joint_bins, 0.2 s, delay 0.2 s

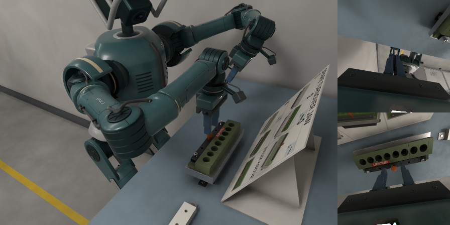R joints 97 28 -82 112 -80 98 -95, 374 -65 126, 0 0 -100, 1 -100 0, 38. L joints 108 45 -93 108 -51 107 -111, 331 179 171, -43 1 -90, 0 -100 -1, 5. Torso joints 326. Base. Camera 629 -627 586, -49 68 -55, 83 55 -6

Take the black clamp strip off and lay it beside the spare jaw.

124 129 125 130 123 125 129 87 128 128 128 128 128 128 128 0 128 128 128 128
